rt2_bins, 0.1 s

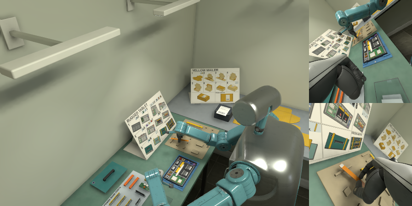R 549 -204 28, 0 0 -100, 30 -95 0, 1, tips 18 34 106, 19 56 108, 7 43 67. L 457 220 71, 0 0 -100, -43 90 0, 0, tips 21 -43 80, 18 -44 123, 6 -43 74. Base. Camera 14 922 1145, 46 -70 -55, -84 -54 -2

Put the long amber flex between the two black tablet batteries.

0 116 144 130 130 128 149 255 128 128 128 128 128 128 128 128 128 128 128 128 128 128 128 255 128 128 128 128 128 128 128 128 128 128 128 128
